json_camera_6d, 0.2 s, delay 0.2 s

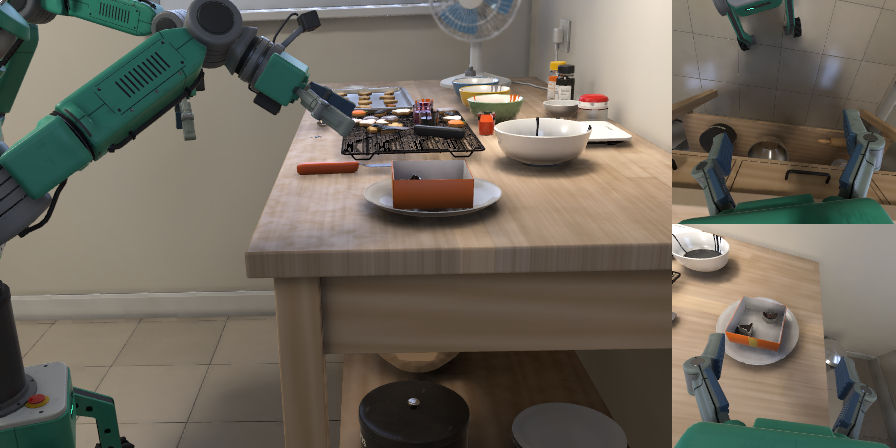R 21 -139 977, 85 51 15, -3 32 -95, 116. L -317 -190 1535, 3 95 32, -32 -29 90, 116. Base. Camera 829, -4 -95 -32
{"right": {"position": [0.021, -0.139, 0.977], "rotation": [0.529, -0.800, -0.284, -0.026, 0.319, -0.947], "gripper": 0.116}, "left": {"position": [-0.317, -0.190, 1.535], "rotation": [-0.948, 0.133, -0.290, -0.317, -0.294, 0.902], "gripper": 0.116}, "base": [0.000, 0.000, 0.000]}

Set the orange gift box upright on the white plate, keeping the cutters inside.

{"done": true}
